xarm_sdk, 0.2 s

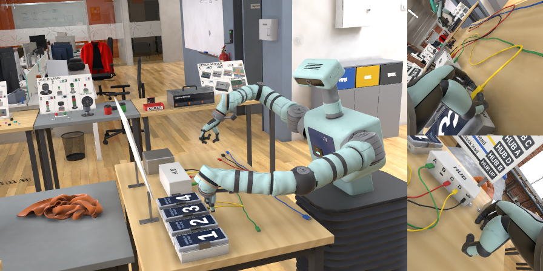R 500 -329 130, 0 0 -100, 100 0 0, 15, tips 14 20 91, 14 59 92, 5 37 62. L 639 109 33, -3 -11 -99, 15 98 -11, 4, tips 19 -28 90, 15 -50 92, 5 -38 53. Base. Camera 1010 1408 696, -26 -93 -28, -96 28 -5
right.set_servo_cartesian([500.0, -328.6, 130.4, -179.7, 0.0, 90.1])
right.set_gripper_position(155)
right.move_thumb(14.1, 20.3, 90.8)
right.move_index(14.0, 58.5, 91.5)
right.move_middle(5.2, 36.7, 62.3)
left.set_servo_cartesian([639.0, 108.8, 32.7, -173.7, -0.5, 171.2])
left.set_gripper_position(38)
left.move_thumb(19.4, -27.7, 89.9)
left.move_index(15.5, -50.4, 92.2)
left.move_middle(5.5, -37.5, 52.8)
base.move(0.0, 0.0, 0.0)

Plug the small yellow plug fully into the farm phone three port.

right.set_servo_cartesian([499.7, -328.7, 130.6, -179.8, 0.0, 90.1])
right.set_gripper_position(157)
right.move_thumb(13.7, 20.7, 91.2)
right.move_index(13.8, 58.6, 91.4)
right.move_middle(5.1, 36.7, 62.4)
left.set_servo_cartesian([637.8, 109.5, 33.9, -173.8, -0.6, 171.7])
left.set_gripper_position(61)
left.move_thumb(19.4, -25.7, 89.9)
left.move_index(15.6, -50.8, 91.9)
left.move_middle(5.5, -37.5, 52.7)
base.move(-0.2, 0.2, 0.0)
